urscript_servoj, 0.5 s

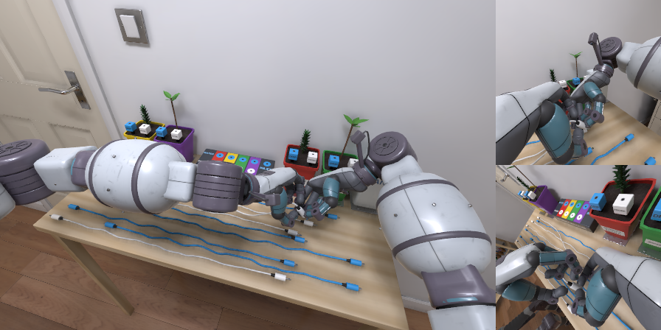R joints 102 55 -54 74 117 -105 21, 704 -353 109, -80 42 -43, 60 49 -63, 0, tips 24 44 132, 27 70 136, 9 55 79. L joints 118 10 -83 103 38 -64 97, 711 -337 126, 5 -53 -85, -97 19 -17, 13, tips 24 -34 134, 26 -81 135, 8 -54 92. Torso joints 287. Base. Camera 325 -297 578, 74 17 -65, 25 -97 2
servoj([1.7720, 0.9560, -0.9390, 1.2947, 2.0390, -1.8373, 0.3666]) # right
rq_move(255) # right
set_thumb([0.024, 0.044, 0.132]) # right
set_index([0.027, 0.070, 0.136]) # right
set_middle([0.009, 0.055, 0.079]) # right
servoj([2.0551, 0.1733, -1.4463, 1.7905, 0.6657, -1.1176, 1.6919]) # left
rq_move(227) # left
set_thumb([0.024, -0.034, 0.134]) # left
set_index([0.026, -0.081, 0.135]) # left
set_middle([0.008, -0.054, 0.092]) # left
set_torso([0.287])
set_base([0.000, 0.000, 0.0000])

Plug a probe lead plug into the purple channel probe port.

servoj([1.7720, 0.9559, -0.9388, 1.2959, 2.0392, -1.8366, 0.3670]) # right
rq_move(254) # right
set_thumb([0.026, 0.059, 0.124]) # right
set_index([0.030, 0.054, 0.126]) # right
servoj([2.0559, 0.1660, -1.4507, 1.7847, 0.6609, -1.1260, 1.6922]) # left
set_thumb([0.024, -0.034, 0.133]) # left
set_index([0.025, -0.081, 0.135]) # left
set_middle([0.008, -0.055, 0.093]) # left
set_base([0.000, 0.000, 0.0001])
